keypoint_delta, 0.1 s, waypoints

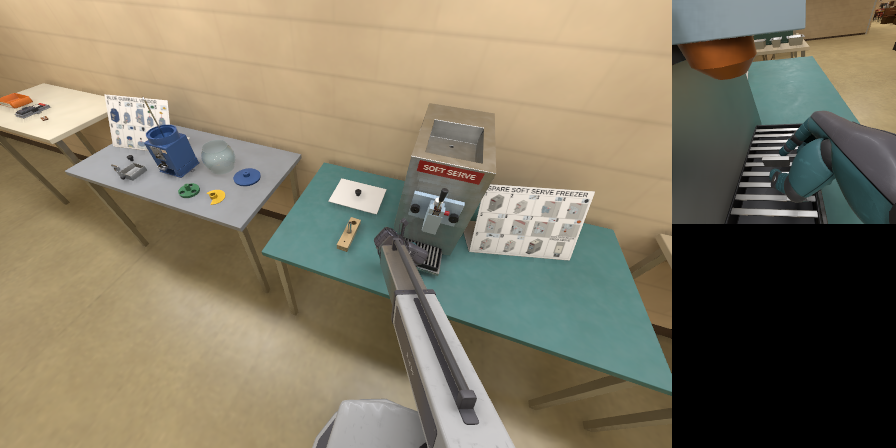R 342 888 637, 34 75 57, 79 10 -60, 6, tips 15 29 122, 15 66 123, 7 35 84, -9 31 76, -18 32 67. Base. Head 21 48. Camera 961, 0 75 66, 100 0 0

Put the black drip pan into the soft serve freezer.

R493487489498499502505500496t500500500i499506500m499501503r500500501l500501503 B500500500 E499500
